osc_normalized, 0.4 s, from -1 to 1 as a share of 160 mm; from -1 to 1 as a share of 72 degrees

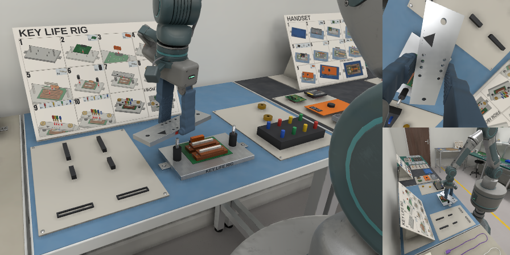R 521 175 100, 10 8 -99, 76 64 13, 55. Base. Camera -105 198 396, 88 -11 -45, -12 -99 2

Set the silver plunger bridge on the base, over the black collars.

[0.117, -0.460, -0.023, 0.024, -0.028, -0.219, -0.06, 0.000, 0.000, 0.000]
